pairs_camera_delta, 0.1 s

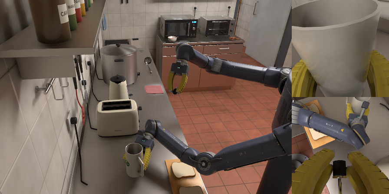R 158 -30 1241, -24 96 -13, -91 -18 36, 22. L -60 336 1120, -42 69 -58, -90 -22 39, 79. Camera 945, 0 -87 -50

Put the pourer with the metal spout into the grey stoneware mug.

R: position x=+0 y=+0 z=+0 grip=-4 | L: position x=+3 y=-24 z=-12 rotation rx=-2.7 ry=+3.6 rz=+2.9 grip=-14
